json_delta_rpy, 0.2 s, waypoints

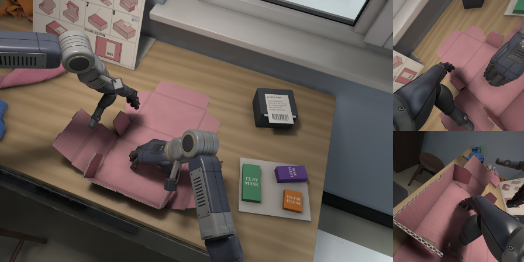R 467 -12 15, 1 3 -100, -4 100 3, 96, tips 16 -10 122, 21 106 124, 4 107 125, -13 107 121, -28 104 102. L 527 129 121, -35 2 -94, -90 27 35, 96, tips 15 31 112, 21 -124 113, 4 -124 114, -12 -125 110, -29 -120 89. Base. Camera 122 -223 807, 55 16 -82, 38 -92 8

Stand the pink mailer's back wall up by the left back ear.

{"right": {"position": {"x": -1.0, "y": -0.1, "z": -11.4}, "rotation": {"roll": -1.4, "pitch": 0.6, "yaw": -0.3}, "thumb": {"thumb_x": 1.7, "thumb_y": 2.5, "thumb_z": 0.4}, "index": {"index_x": -0.5, "index_y": -0.1, "index_z": -0.4}, "middle": {"middle_x": -2.1, "middle_y": -1.8, "middle_z": 1.5}, "little": {"little_x": 0.1, "little_y": 0.2, "little_z": 0.0}}, "left": {"position": {"x": 17.2, "y": -5.1, "z": -7.1}, "rotation": {"roll": 3.5, "pitch": 3.1, "yaw": 15.9}, "thumb": {"thumb_x": -0.1, "thumb_y": -0.1, "thumb_z": -0.7}, "index": {"index_x": 0.1, "index_y": 0.4, "index_z": -0.4}, "middle": {"middle_x": 0.0, "middle_y": 0.6, "middle_z": -0.1}, "ring": {"ring_x": 0.0, "ring_y": 0.0, "ring_z": 0.1}, "little": {"little_x": 0.6, "little_y": -0.9, "little_z": -0.8}}, "base": {"forward": -0.1, "left": 0.0, "turn_left": 0.0}}
